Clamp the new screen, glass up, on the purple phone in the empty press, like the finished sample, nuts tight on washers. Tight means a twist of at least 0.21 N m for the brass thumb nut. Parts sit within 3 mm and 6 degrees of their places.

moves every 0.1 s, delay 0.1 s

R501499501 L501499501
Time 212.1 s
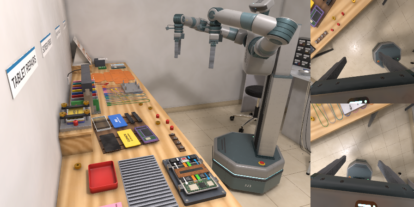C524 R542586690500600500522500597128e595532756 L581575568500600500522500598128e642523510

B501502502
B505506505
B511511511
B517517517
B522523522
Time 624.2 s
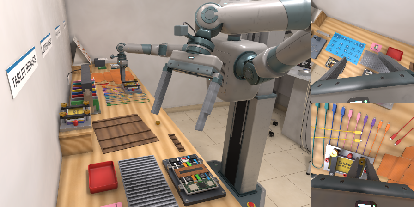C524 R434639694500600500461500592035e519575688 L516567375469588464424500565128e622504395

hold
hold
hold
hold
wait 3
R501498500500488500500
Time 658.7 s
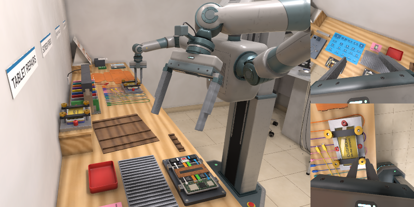C524 R467638676500600500600500505026e547558703 L516567375469588464424500565128e622504395

R500499500501575500500
R500499500501575500500
R500499500500575500500
R500499500500575500500
R500499500500575501500
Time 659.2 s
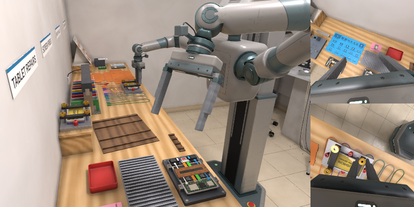C524 R467638676501600500557500418026e547558703 L516567375469588464424500565128e622504395

R500499500500575501500e499503500 Le499499500
R500499500500575500500
R500499500501574500500
R500499500501574500500
R500499500501574500500
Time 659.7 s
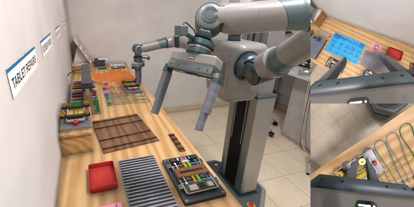C524 R467638676501600500460500408026e547558703 L516567375469588464424500565128e622504395

R500499500501575500500
R500499500501575500500
R500499500501575500500
R500499500501575500500
R500499500501575500500
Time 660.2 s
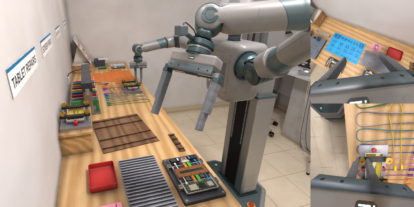C524 R467638675500600500400500496026e547558703 L516567375469588464424500565128e622504395

R500499500501573500500
R500499500500564500500
R500499500500553500510e499503500
R501499500500536500500
R501499500500521500500
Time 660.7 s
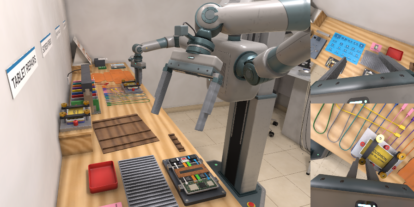C524 R467639676500600500433500575026e547558702 L516567375469588464424500565128e622504395

hold
hold
hold
R501499500
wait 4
R501499500500488500500
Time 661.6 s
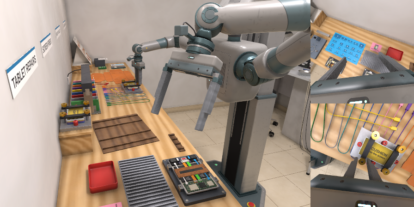C524 R467639676501600500443500582036e547558703 L516567375469588464424500565128e622504395

R501499500500474500500
R501499500500455500500
R501499500500441501500
R501499500500432501500
R501499500500428501500
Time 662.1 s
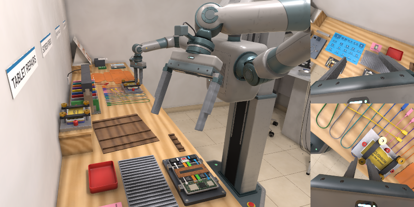C524 R467639676501600500416501555036e547558703 L516567375469588464424500565128e622504395

R501499500500426500500
R501499500500426500500
R501499500500425500500
R501499500500425500500
R500498500500425500500e499504500 Le499500499
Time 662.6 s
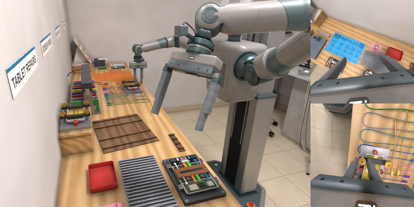C524 R467639676500600500405500469036e547558703 L516567375469588464424500565128e622504395

R501499500500426500500
R500499499500426500500
R501499499500425500500
R501499499500425500500
R501499500499425500500
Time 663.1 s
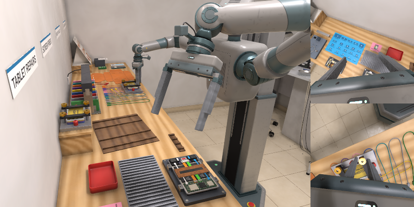C524 R467639676500600500476500403036e547559702 L516567375469588464424500565128e622505395

R501499500499425500500
R501499500499426500500
R501499500500426500500
R501499500500426500500
R501499500500425500500
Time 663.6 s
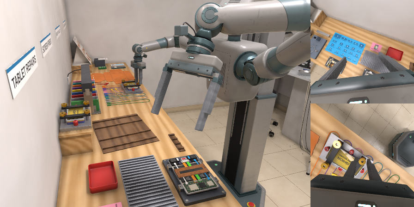C524 R467639676500600500570500429036e547558703 L516567375469588464424500565128e622505395

R501499500500425500500
R501498500500425500500e499503500 Le499500499
R501498500500425500500
R500498499500425500500
R501499499500425500500
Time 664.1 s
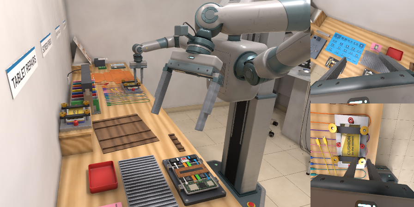C524 R467638676500600500595500532036e547558703 L516567375469588464424500565128e622505395

R501500500500426500500
R501499500500427500500
R501499500500436500500
R501499500500447500484
R501499500500464500500
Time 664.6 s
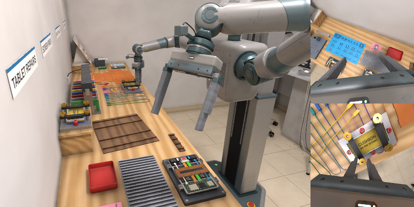C524 R467639676500600500534500594036e547558703 L516567375469588464424500565128e622505395

R501499500500479500500
hold
hold
R501499500500499500492
hold
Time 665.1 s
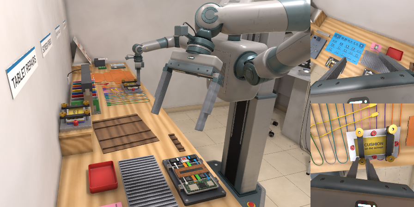C524 R467638676500600500493500600027e547558703 L516567375469588464424500565128e622505395

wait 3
R501499500500512500500
R501499500500527500500
R501499500500545500500
R501499500500559500500
R501499500500568500500
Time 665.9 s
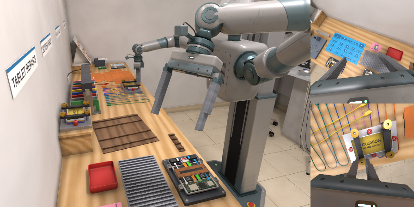C524 R467639676500600500516500599027e547558703 L516567375469588464424500565128e622505395

R501499500500572500500e499504500
R501499500500574500500 Le499496502
R501499500500572500500e499503501
R501499500500560500500
R501499500500545500500
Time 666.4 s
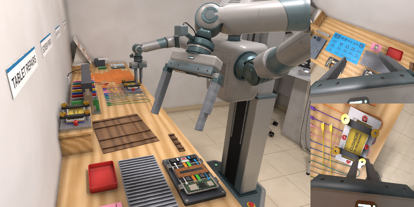C524 R467639676500600500585500553027e547558703 L516567375469588464424500565128e622504395

R501499500500534500500
R500499500500528500500
R500499500500526500500
R500499500500527500500
R500499500500539500500
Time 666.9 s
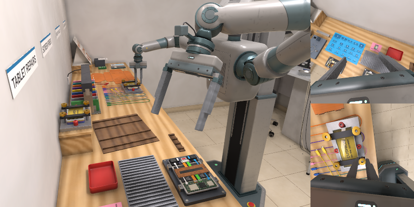C524 R467639676500600500600500498027e547558703 L516567375469588464424500565128e622504395

R500499500500554500500
R500499500500566500500
R500499500500572500500
R500499500500574500500
R500499500500574500500
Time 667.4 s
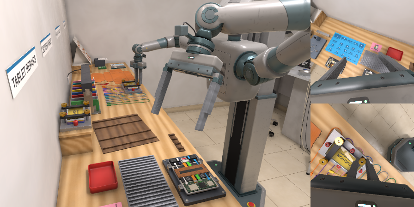C524 R467639676500600500572500431027e547558703 L516567375469588464424500565128e622504395

R500499500501574500500
R500499500501575500500e499504500 Le499499500
R500499500501575501500
R500499500501575501500
R500499500501575501500
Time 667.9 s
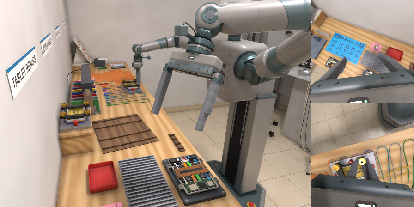C524 R467639676501600500479500402027e547558703 L516567375469588464424500565128e622504395

R500499500501575500500
R500499500500574500500
R500499500500574500500
R500499500500575500500
R500499500501575500500
